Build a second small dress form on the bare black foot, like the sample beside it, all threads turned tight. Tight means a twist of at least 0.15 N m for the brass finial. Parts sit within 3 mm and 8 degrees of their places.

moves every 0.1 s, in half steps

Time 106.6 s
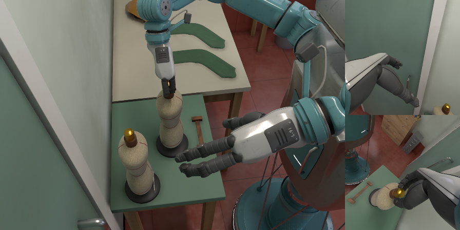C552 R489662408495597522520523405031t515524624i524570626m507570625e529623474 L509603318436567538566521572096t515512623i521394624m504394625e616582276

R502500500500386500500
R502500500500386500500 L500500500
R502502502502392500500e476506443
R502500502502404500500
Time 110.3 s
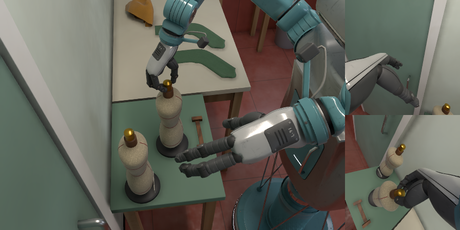C552 R489662409519597512416523451020t515529624i524563625m506564625e538609478 L509603318436567538566521572096t515512623i521394624m504394625e616582276

R500500502500554500500
R502500502500582500500
R502500502500602500500e501460456
R500500500500616500500
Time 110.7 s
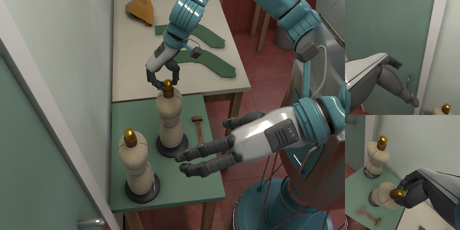C552 R490662409523597500403523501020t514529624i524563625m506564625e538603473 L509603318436567538566521572096t515512623i521394624m504394625e616582276

R500500500500622500500e496460433
R502500502500624500500t501513496i498494498m500493497
R502500502500622500500t502515496i498493498e492476429
R502500500500622502500m500492497
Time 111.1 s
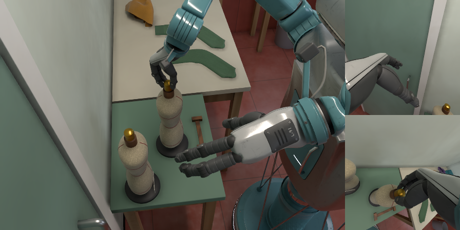C552 R490662408515597482438523575020t514529624i524563625m506564625e537596459 L509603318436567538566521572096t515512623i521394624m504394625e616582276

R504500500502622502500t502516495i499492498
R504500500502616500500e486500444
R502500500500606500500
R502500500500584500500
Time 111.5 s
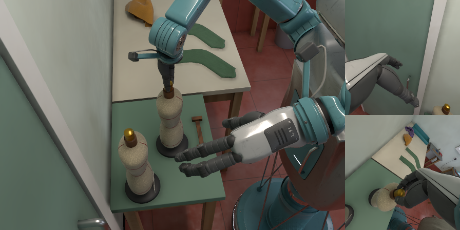C552 R490662408497597478514523596019t514530624i524563625m506565625e534596447 L509602318436567538566521573096t515512623i521394624m504394625e616582276

R502500500500560500500
R500500500500532500500t502512497i498494498m500493498
Rt502509498i499496499m500495499
hold
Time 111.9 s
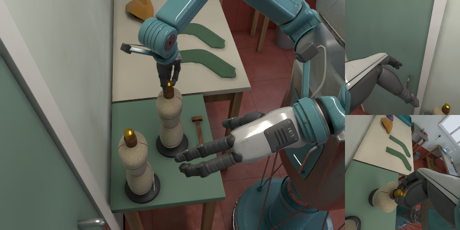C552 R490662408491597479540522589020t514529624i524563625m506564625e533597445 L509603318436567538566521572096t515512623i521394624m504394625e616582276

hold
R500500500500496500500t501505499i499498499m500498499
R500500500500490500500t499500500i499500500m500500499
R498500500500472500500t500499500i500501500m500501500e507492505
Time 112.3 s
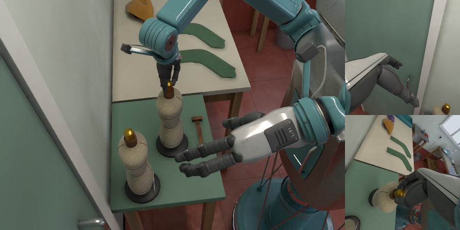C552 R490662408492597479537522590021t514528624i524564625m506565625e533597445 L509603318436567538566521572096t515512623i521394624m504394625e616582276

R498500500500450500500t500499500i500501500m500502500
R498500500500424500500t500498500i500502500m500502500
R498502500500402500500t500497500i500503500m500503500
R496500502500390502500i500503500m500503500e514496550
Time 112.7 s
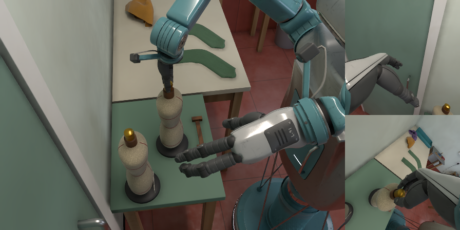C552 R489663408503597478489522597026t514526624i524566626m506567625e534596450 L509603318436567538566521572096t515512623i521394624m504394625e616582276

R496500500498386500500i500503500
R496498498498384500500e515508564
R498500498500382500500
R498500498500382500500
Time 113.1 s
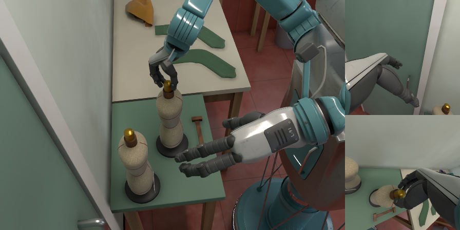C552 R489662408518597487421523556030t514524624i524569626m506570625e537598463 L509603318436567539566521572096t515512623i521394624m504394625e616582276

R498500498500382500500e506534567
R500500498500382500500
R502500498500382500500
R500502498500384500500t501499500e495546540
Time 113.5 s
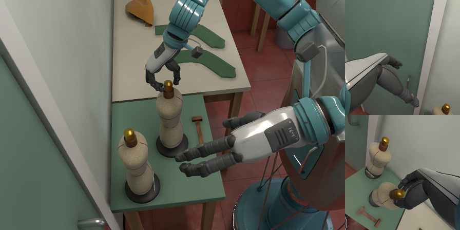C552 R490662408522597505405522477030t514524624i524569626m506570625e538606476 L509603318436567538566521572096t515512623i521394624m504394625e616582276

R500502498500384500500
R502500498500382500500
R502500498500380500500e476542497
R502500500500380500500
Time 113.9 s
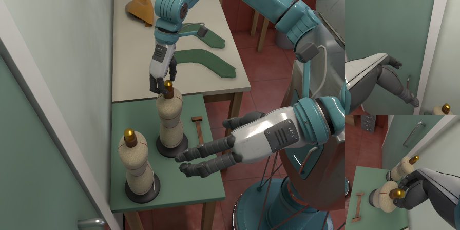C552 R489662408511597520453522414031t515524624i524569626m506570625e534615479 L509603318436567538566521572096t515512623i521394624m504394625e616582276

R502500498500382500500
R504502500500382500500e466524460
R504502500500380500500
R502500500500380502500
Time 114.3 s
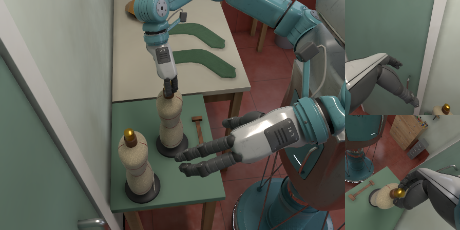C552 R489662408492598521534522409031t515524624i524569626m506570625e528621471 L509602318436567538566521573096t515512623i521394624m504394625e616582276

R502502500502382500500e471514438
R502500502502390500500
R502498502500400500500e484500450
R500500502500420500500
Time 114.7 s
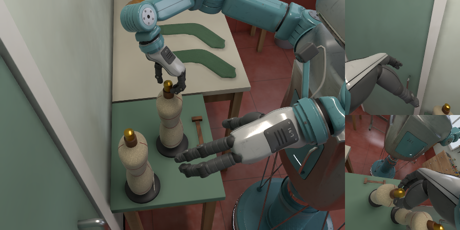C552 R489662408480598509589522460031t515524624i524569626m506570625e523623460 L509603318436567538566521573096t515512623i521394624m504394625e616582276

R500500500502444502500e493490473
R500502500502470502500
hold
hold
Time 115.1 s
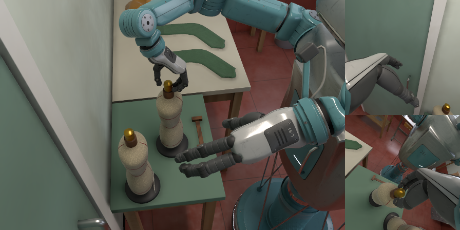C552 R489663408477597504596523485031t515524624i524569626m506570625e522622456 L509603318436567538566521572096t515512623i521394624m504394625e616582276

hold
hold
R500500500500504500500t500505500i500494500m501495500
R500500500500506500500
R500500500500506500500i500495500m500495500
